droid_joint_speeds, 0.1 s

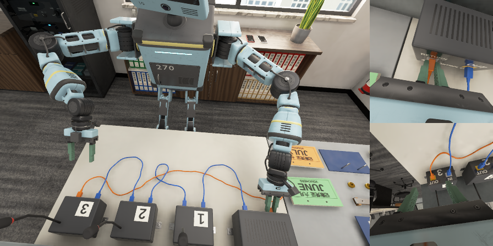R joints 127 58 -121 109 -134 47 -107, 605 -324 145, 67 1 -74, -1 100 0, 70. L joints 110 47 -118 62 -97 24 28, 708 451 54, 64 1 -77, 1 -100 0, 15. Torso joints 429. Base. Camera 910 99 789, -64 -2 -77, -8 100 3

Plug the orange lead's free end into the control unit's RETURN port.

[0.00, -0.01, 0.00, -0.01, 0.01, 0.00, 0.00, 0.36, -0.01, -0.02, 0.01, -0.03, 0.01, 0.00, -0.01, 0.68, 0.000, 0.000, 0.000, 0.00]
